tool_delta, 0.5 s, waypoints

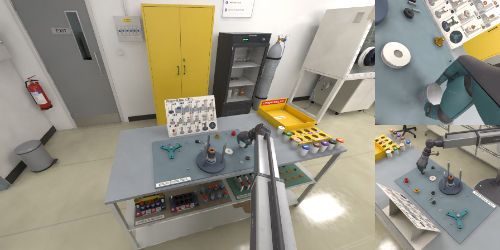R 388 708 777, 15 98 10, -58 0 81, 20, tips 15 17 122, 15 70 123, 6 35 83, -8 31 75, -17 31 66. Base. Camera 757, 0 57 82, 100 0 0

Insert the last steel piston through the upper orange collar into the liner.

R511502460500500500485t500511499i502489499m500498492r500498493l501499493 B500500500
